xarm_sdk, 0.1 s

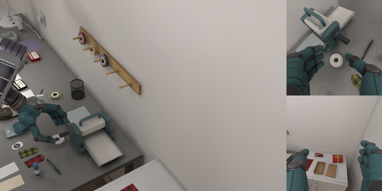R 624 81 576, 60 77 -23, 80 -60 7, 202, tips 0 -119 232, 37 116 235, 0 116 235, -37 116 235. L -9 908 96, 61 15 -78, -5 -97 -23, 86, tips 0 59 232, 37 -56 234, 0 -56 234, -37 -56 234. Camera 632 -354 1539, -11 74 -66, 98 19 4
right.set_servo_cartesian([624.0, 81.0, 575.5, 161.8, -76.3, 70.6])
right.set_gripper_position(850)
right.move_thumb(0.0, -119.0, 232.1)
right.move_index(36.8, 116.3, 234.7)
right.move_middle(0.0, 116.3, 234.7)
right.move_ring(-36.8, 116.3, 234.7)
left.set_servo_cartesian([-9.1, 908.2, 96.1, -163.8, -35.8, -12.7])
left.set_gripper_position(364)
left.move_thumb(0.0, 58.9, 231.7)
left.move_index(36.8, -55.7, 234.2)
left.move_middle(0.0, -55.7, 234.2)
left.move_ring(-36.8, -55.7, 234.2)

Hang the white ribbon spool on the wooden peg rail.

right.set_servo_cartesian([624.2, 81.6, 575.6, 161.5, -76.4, 70.8])
left.set_servo_cartesian([-6.4, 911.4, 71.3, -162.9, -35.2, -13.0])
left.set_gripper_position(365)
left.move_thumb(0.0, 59.0, 231.6)
left.move_index(36.9, -56.1, 234.3)
left.move_middle(0.0, -56.1, 234.3)
left.move_ring(-36.9, -56.2, 234.3)
